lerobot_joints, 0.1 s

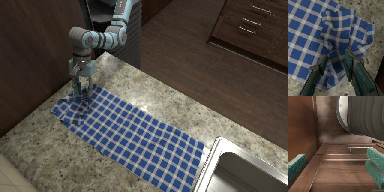R joints -16 13 125 13 -108 8, 222 -252 706, 0 0 -100, 0 100 0, 120. L joints 56 20 73 13 -107 -162, 569 357 951, 37 6 -93, 42 -90 11, 38. Torso joints 301. Camera 747 768 1527, -46 -28 -85, -57 82 3
{"right_j1.pos": -16.0, "right_j2.pos": 13.0, "right_j3.pos": 125.2, "right_j4.pos": 13.2, "right_j5.pos": -108.3, "right_j6.pos": 7.9, "right_grip.pos": 100, "left_j1.pos": 55.6, "left_j2.pos": 19.5, "left_j3.pos": 72.7, "left_j4.pos": 13.3, "left_j5.pos": -107.0, "left_j6.pos": -161.6, "left_grip.pos": 32, "t1.pos": 301.1}

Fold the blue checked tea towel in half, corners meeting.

{"right_j1.pos": -16.0, "right_j2.pos": 13.0, "right_j3.pos": 125.2, "right_j4.pos": 13.1, "right_j5.pos": -108.3, "right_j6.pos": 7.9, "right_grip.pos": 100, "left_j1.pos": 55.5, "left_j2.pos": 18.9, "left_j3.pos": 72.6, "left_j4.pos": 11.6, "left_j5.pos": -107.2, "left_j6.pos": -162.2, "left_grip.pos": 32, "t1.pos": 301.1}
